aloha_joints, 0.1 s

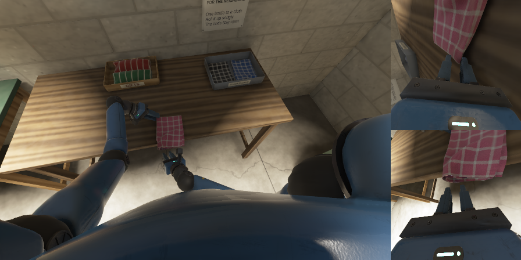R joints -59 -16 108 -39 -48 -111, 382 77 15, 76 34 -55, 22 -93 -28, 22. L joints 6 32 56 45 -93 -5, 618 115 34, 0 -71 -71, 0 71 -71, 24. Torso joints 682. Base. Camera 94 -13 770, 47 -9 -88, -19 -98 0
[0.106, 0.562, 0.979, 0.781, -1.622, -0.092, 0.26, -1.021, -0.281, 1.878, -0.683, -0.831, -1.933, 0.23, 0.682, 0.000, 0.000, 0.000]

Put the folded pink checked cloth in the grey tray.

[0.135, 0.560, 1.019, 0.781, -1.670, -0.085, 0.26, -1.021, -0.281, 1.878, -0.684, -0.830, -1.934, 0.23, 0.682, 0.000, 0.000, 0.000]
